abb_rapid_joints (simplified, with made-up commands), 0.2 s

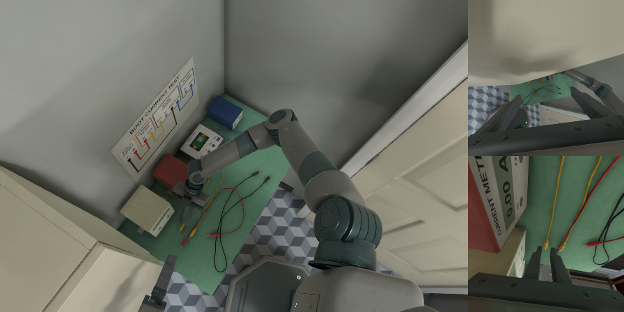R joints 30 54 -64 92 88 -42 -59, 517 -271 49, 15 56 -82, -97 25 0, 22. L joints 119 30 -118 132 -93 25 -87, 452 -47 480, 7 -65 -76, -21 -75 62, 128. Torso joints 909. Base. Camera 301 -71 1311, 6 -38 -92, -98 -22 3
T_ROB_R: MoveAbsJ [29.6,54.4,-63.7,91.7,87.8,-42.4,-58.6], v10, fine, tool0;
T_ROB_R: g_MoveTo 22.1;
T_ROB_L: MoveAbsJ [118.6,30.2,-117.9,131.9,-92.9,25.4,-87.4], v10, fine, tool0;
T_ROB_L: g_MoveTo 128.0;
Set_torso [909.2];
Set_base [0.0,0.0,0.0];

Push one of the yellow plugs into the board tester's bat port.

T_ROB_R: MoveAbsJ [29.3,51.7,-64.3,88.9,86.9,-41.5,-59.2], v100, fine, tool0;
